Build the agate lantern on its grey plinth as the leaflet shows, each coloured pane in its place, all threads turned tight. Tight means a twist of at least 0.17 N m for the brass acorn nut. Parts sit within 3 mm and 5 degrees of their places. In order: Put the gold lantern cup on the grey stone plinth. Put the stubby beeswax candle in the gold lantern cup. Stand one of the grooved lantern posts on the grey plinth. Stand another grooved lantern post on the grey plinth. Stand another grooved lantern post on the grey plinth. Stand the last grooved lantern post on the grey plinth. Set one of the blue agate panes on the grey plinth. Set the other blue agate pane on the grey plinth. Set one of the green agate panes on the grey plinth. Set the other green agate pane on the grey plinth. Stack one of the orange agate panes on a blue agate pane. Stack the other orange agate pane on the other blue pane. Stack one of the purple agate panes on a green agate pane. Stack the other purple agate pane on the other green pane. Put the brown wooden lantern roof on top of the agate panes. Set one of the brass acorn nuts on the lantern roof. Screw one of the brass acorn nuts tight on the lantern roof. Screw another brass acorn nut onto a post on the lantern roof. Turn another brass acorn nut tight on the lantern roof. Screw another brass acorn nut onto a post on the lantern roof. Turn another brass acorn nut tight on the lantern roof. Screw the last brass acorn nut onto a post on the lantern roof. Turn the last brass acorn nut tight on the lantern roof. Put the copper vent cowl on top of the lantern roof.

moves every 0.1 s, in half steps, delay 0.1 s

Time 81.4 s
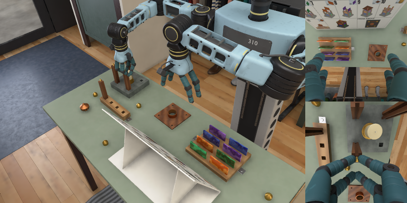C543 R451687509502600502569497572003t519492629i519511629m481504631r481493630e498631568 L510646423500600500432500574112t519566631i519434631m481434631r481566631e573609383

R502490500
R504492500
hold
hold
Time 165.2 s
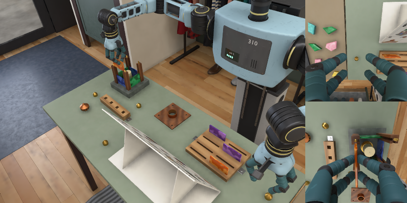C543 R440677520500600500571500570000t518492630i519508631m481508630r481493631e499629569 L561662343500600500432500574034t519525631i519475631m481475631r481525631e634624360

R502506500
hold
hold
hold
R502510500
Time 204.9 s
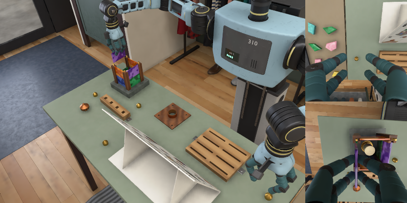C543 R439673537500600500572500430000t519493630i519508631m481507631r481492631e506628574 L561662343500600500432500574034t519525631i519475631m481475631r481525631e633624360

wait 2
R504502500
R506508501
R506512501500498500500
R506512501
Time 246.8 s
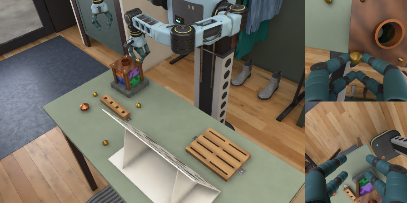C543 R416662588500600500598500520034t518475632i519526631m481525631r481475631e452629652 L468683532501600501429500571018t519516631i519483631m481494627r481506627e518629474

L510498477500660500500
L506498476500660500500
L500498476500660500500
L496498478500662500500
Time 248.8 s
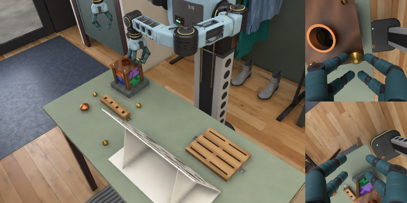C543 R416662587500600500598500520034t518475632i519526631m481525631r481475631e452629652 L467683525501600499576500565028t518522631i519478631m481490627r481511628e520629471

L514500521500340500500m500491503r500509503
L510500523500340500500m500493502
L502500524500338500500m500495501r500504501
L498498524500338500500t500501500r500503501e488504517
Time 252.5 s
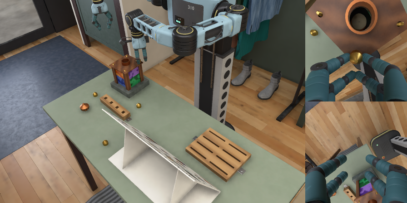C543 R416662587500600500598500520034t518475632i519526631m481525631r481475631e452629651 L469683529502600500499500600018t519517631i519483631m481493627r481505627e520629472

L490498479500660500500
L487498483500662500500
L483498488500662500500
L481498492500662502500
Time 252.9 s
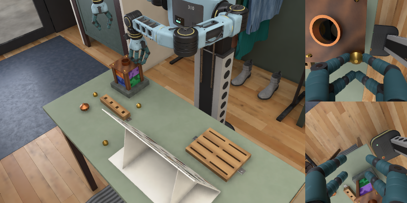C543 R416662587500600500598500520034t518475632i519526631m481525631r481475631e452629652 L467683525501600499577500563018t519517631i519483631m481493627r481505627e520629471

L480498498500660502500
L480498500500652500500
L486498503500610500500
L496498502500556500500t500489496i500517493m500507496r500493496
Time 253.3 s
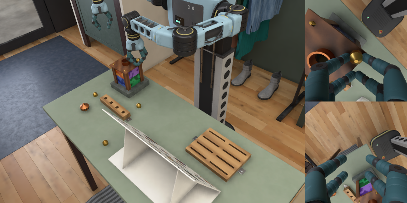C543 R416662587500600500598500520034t518475632i519526631m481525631r481475631e452629652 L463683524500600498598500480018t519517631i519483631m481493627r481505627e519630472

L508498499500478500500t500496499i500506498m500502499r500498499
L518496498500412500500t500501500i500499500m500499500r500501500
L524496498500368500500t500503500i500497500m500497500r500503500
L526498500500348500500t500504500i500496500m500496500r500504500
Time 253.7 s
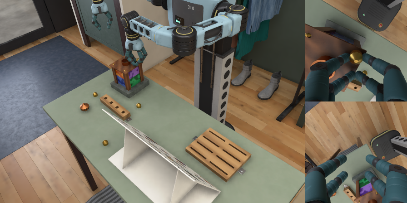C543 R416662588500600500598500520034t518475632i519526631m481525631r481475631e452629652 L463683524500600498597500474020t518517631i519482631m481492627r481506627e519629473

L526498504500342500500
L523500510500340500500
L521500516500340500500i500500499m500495502r500507502
L518500520500340500500i500501500m500493503r500509503
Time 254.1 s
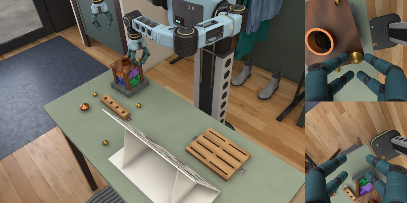C543 R416662587500600500598500520034t518475632i519526631m481525631r481475631e452629651 L467683525501600499576500565027t518521631i519478631m481488627r481509627e520629471

L514498521500340500500m500492503r500510503
L508498523500340500500m500494502
L502498524500340500500m500496501r500505501
L498500524500340500500m500497501r500503501e491506513
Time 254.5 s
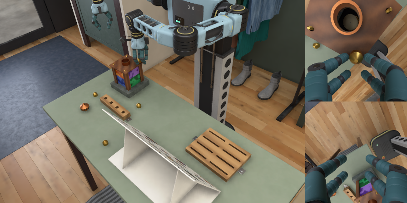C543 R416662588500600500598500520034t518475632i519526631m481525631r481475631e452629651 L469683528502600500509500600026t518521631i519479631m481482630r481518630e520629472

L492500521500340500500i500499500
L488500519500338500500
L485500515500338500500
L481500510500338500500
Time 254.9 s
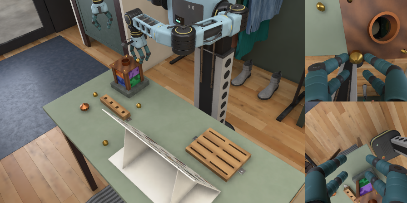C543 R416662588500600500598500520034t518475632i519526631m481525631r481475631e452628652 L467683532501600501428500569027t518521631i519479631m481479631r481521631e518629474

L480500504500340500500
L480498500500348500500
L486498499500390500500
L494498499500438500500
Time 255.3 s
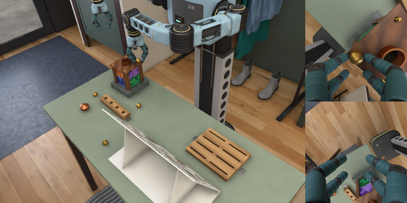C543 R416662588500600500598500520034t518475632i519526631m481525631r481475631e452628652 L464683533500600502401500488027t518521631i519478631m481479631r481521631e517629476

hold
hold
hold
hold
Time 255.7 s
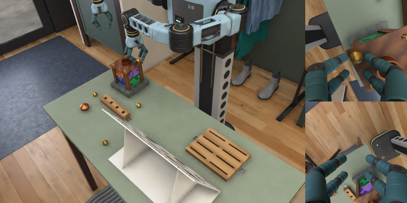C543 R416662588500600500598500520034t518475632i519526631m481525631r481475631e452628652 L463683533500600502408501461027t518521631i519478631m481479631r481521631e516628477

Lt500495500i500505500m500505500r500495500
hold
Lt500495500i500505500m500505500r500495500
Lt500499500i500501500m500501500r500499500
Lt500494498i500509497m500508497r500493497
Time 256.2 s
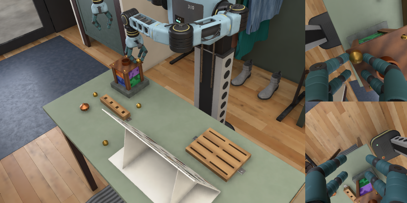C543 R416662587500600500598500520034t518475632i519526631m481525631r481475631e452628652 L463683533500600502408500461021t518518631i519481632m481483631r481516631e516628477

Lt500489496i500517493m500515494r500485494
L504500498500508502500t500486494i500522490m500520491r500481491
L512500501500548502500i500521491m500514493r500486493
L520498502500596500500t500485494i500522491m500510495r500490495
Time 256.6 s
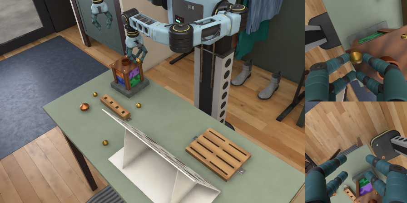C543 R416662588500600500598500520034t518475632i519526631m481525631r481475631e452628652 L463683533499600502407500464018t518517631i519483631m481494627r481506627e516628477

L524498500500634500500t500486495r500490496
L526498496500652500500
L525498492500658500500
L523498486500660500500
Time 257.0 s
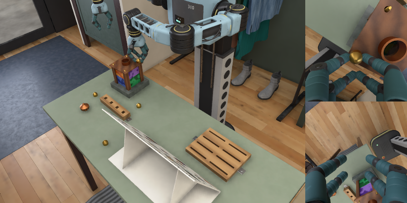C543 R416662588500600500598500520034t518475632i519526631m481525631r481475631e452628652 L466683533501600502406500533018t518516630i519483631m481494627r481506627e517629476

L520498482500660500500
L516498479500660500500
L510498477500660502500
L506498476500660500500
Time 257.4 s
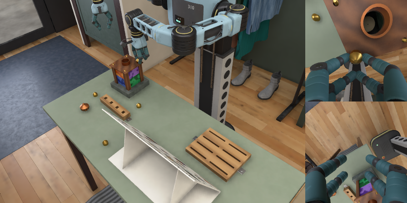C543 R416662588500600500598500520034t518475632i519526631m481525631r481475631e452628652 L469683530502600500467500594018t518516631i519483631m481494627r481506627e519629473

L500498476500660500500
L496498478500660500500
L490498479500662500500
L487498483500662500500
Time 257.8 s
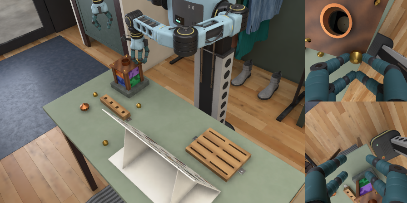C543 R416662587500600500598500520034t518475632i519526631m481525631r481475631e452628652 L468683526502600499552500585018t518517631i519483631m481494627r481506627e520629471

L483498488500662500500
L481498492500660500500
L478498498500660500500
L480498502500652500500
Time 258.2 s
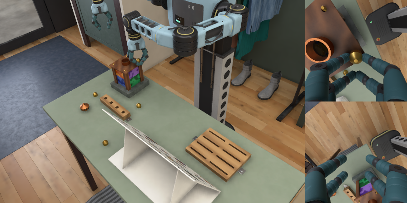C543 R416662587500600500598500520034t518475632i519526631m481525631r481475631e452628652 L465683524500600498599500513018t518517631i519483631m481494627r481506627e520629472

L488498503500612500500
L496498502500556500500t500489496i500517493m500508496r500493496
L508498499502478500500t500496499i500506498m500503499r500498499
L516496497500412500500t500501500i500499500m500499500r500501500
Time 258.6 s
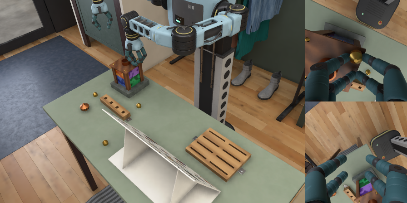C543 R416662588500600500598500520034t518475632i519526631m481525631r481475631e452628652 L462683525499600498591500458018t518517631i519483631m481494627r481506627e519629473

L524496498500368500500t500503500i500497500m500497500r500503500
L526498500500348500500t500504500i500496500m500496500r500504500
L526498506500342500500
L523500510500340500500
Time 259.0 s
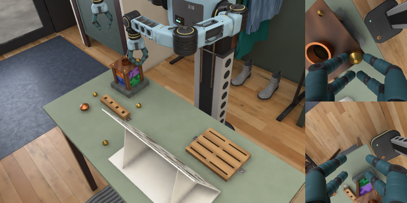C543 R417662588500600500598500520034t518475632i519526631m481525631r481475631e452628652 L466683525501600498597500526025t518520631i519479631m481491628r481509628e520629472

L521498516500340500500i500501500m500494502r500506502
L519500518500340500500i500501500m500492502r500508502
L514498521500340500500m500491503r500509503
L510500523500340500500m500493502r500507502e493504509
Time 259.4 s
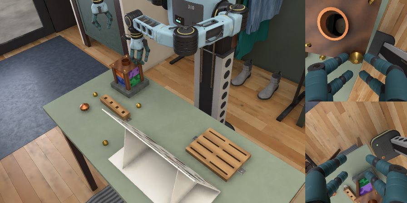C543 R416662588500600500598500520034t518475632i519526631m481525631r481475631e452628652 L469683527502600499530500595026t518521631i519479631m481484629r481516629e520629471

L504498524500340500500e491506513
L498500524500338500500m500497501r500503501
L492498521500338500500
L488500519500340500500
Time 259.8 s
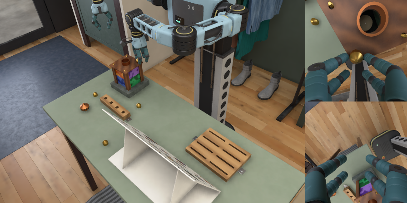C543 R416662588500600500598500520034t518475632i519526631m481525631r481475631e452629652 L468683531502600501454500589026t518521631i519479631m481480631r481521631e519629473

L483500515500340500500
L481500510500340500500
L480500504500340500500
L480500500500348500500
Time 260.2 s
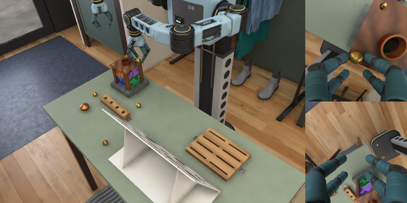C543 R416662588500600500598500520034t518475632i519526631m481525631r481475631e452629651 L465683533501600502402500520026t518521631i519479631m481479631r481521631e517629476

L486500499500388500500
hold
hold
L502498498
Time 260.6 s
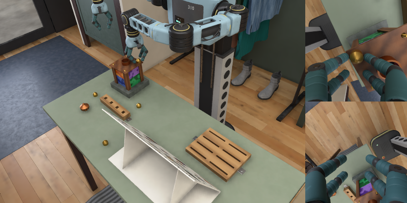C543 R416662587500600500598500520034t518475632i519526631m481525631r481475631e452629651 L463683533500600502407500462026t518521631i519479631m481479631r481521631e516628477

hold
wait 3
Lt500495500i500505500m500505500r500495500
hold
Lt500495500i500505500m500505500r500495500
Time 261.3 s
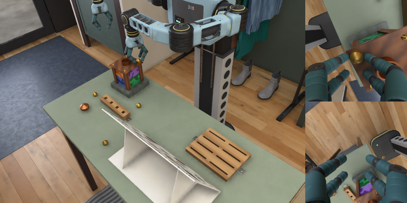C543 R416662588500600500598500520034t518475632i519526631m481525631r481475631e452629651 L463683533500600502408500461025t518521631i519479631m481480631r481521631e516628477

Lt500498499i500503499m500503499r500497499
Lt500493497i500512496m500510496r500490496
Lt500488495i500519492m500517493r500483493
L508500501500526502500t500486495i500522491m500518492r500482492
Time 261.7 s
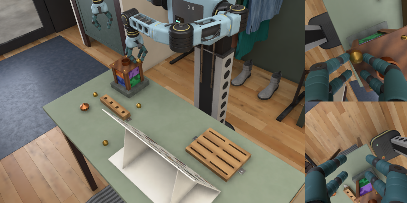C543 R416662588500600500598500520034t518475632i519526631m481525631r481475631e452629651 L463683533500600502408500462020t518518631i519482631m481486630r481515630e516628477

L514498501500574502500t500486495i500522491
L522498502500618500500t500486495
L526498498500644500500
L527498494500654500500
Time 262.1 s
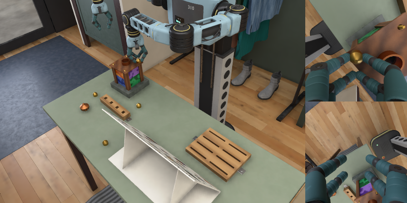C543 R416662588500600500598500520034t518475632i519526631m481525631r481475631e452629651 L464683533500600502400500492018t518517630i519483631m481494627r481506627e517628476

L525498490500658500500
L522498484500660500500
L518498481500660500500
L514498479500660500500
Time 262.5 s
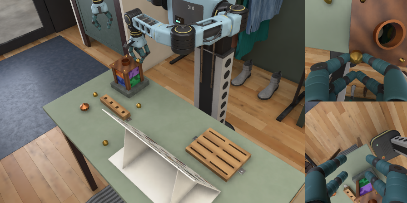C543 R416662587500600500598500520034t518475632i519526631m481525631r481475631e452629651 L468684532501600501429500571018t518517630i519483631m481494627r481506627e518629474

L508498477500660500500
L504498476500662500500
L498498476502662500500
L492498477502662500500
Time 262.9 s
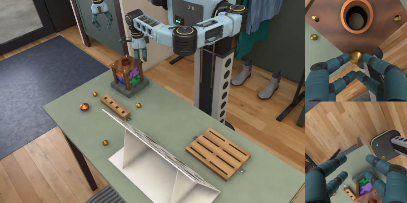C543 R416662587500600500598500520034t518475632i519526631m481525631r481475631e452629651 L469684528502600499510500599018t518517630i519483631m481494627r481506627e520629472

L488498481500660500500
L485498487500660500500
L481498490500660500500
L480498494500662500500
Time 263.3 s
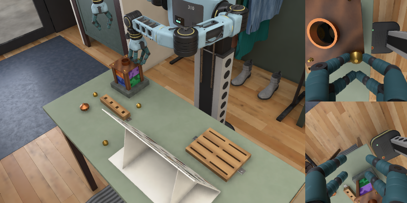C543 R416662587500600500598500520034t518475632i519526631m481525631r481475631e452629651 L467683525501600498584500554018t518517631i519483631m481494627r481506627e520629471

L480498500502662500500
L484498503500634500500
L492498503500586500500
L502498500500516500500t500493498i500511496m500505498r500495498
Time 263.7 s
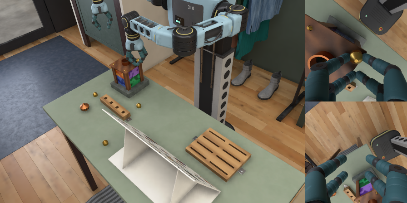C543 R416662587500600500598500520034t518475632i519526631m481525631r481475631e452629652 L463684525500600498594500465018t518517631i519483631m481494627r481506627e519629473

L512496497500442500500t500499500i500499500m500501500r500500499
L520496498500388500500t500502500i500498500m500498500r500502500
L524496498500358500500t500504500i500496500m500496500r500504500
L526498502500344500500
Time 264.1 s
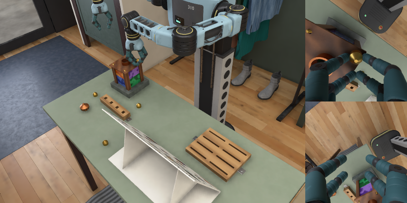C543 R416662588500600500598500520034t518475632i519526631m481525631r481475631e452629652 L464683524500600498599500484021t518518631i519481631m481493628r481507627e519629472

L525500508500340500500
L523500512500340500500t500499500m500495501r500504501
L520500518500340500500t500499500m500492502r500508502
L516498522500340500500t501500500m500491503r500509503
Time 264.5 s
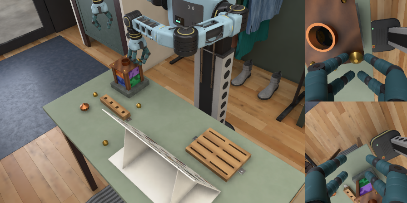C543 R416662588500600500598500520034t518475632i519526631m481525631r481475631e452629652 L467683526501600499569500573026t518521631i519478631m481489628r481511628e520629471

L512498523500340500500t500501500m500492503r500508503
L506498525500340500500
L500500524500338500500m500497501r500503501e491506513
L494500522500338500500m500498500
